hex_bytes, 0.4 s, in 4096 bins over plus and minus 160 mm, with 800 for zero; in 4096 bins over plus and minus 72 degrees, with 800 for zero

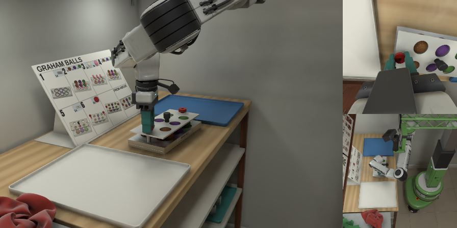R -76 371 968, 0 100 0, 17 0 99, 28. Base. Camera 448, 0 32 95, 100 1 0

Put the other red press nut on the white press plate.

8007FE7F9801802D3BFFF800800800
